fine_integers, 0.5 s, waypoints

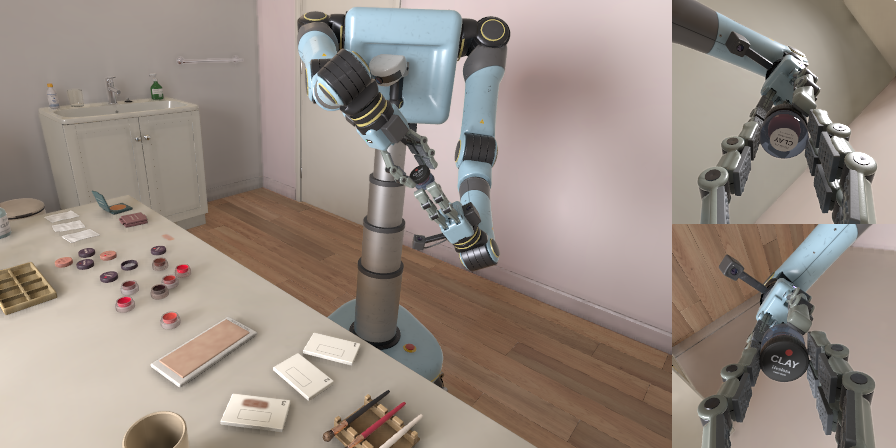R 596 22 337, -29 61 -73, -45 59 67, 38. L 586 38 314, 27 -61 74, 95 5 -30, 37. Camera 1395 -77 579, -91 -6 -41, -8 100 3
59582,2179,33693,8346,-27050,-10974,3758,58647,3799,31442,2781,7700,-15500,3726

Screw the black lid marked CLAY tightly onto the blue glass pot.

59383,2348,33372,5020,-27061,-10498,2864,58724,3752,31584,2763,7665,-15492,135
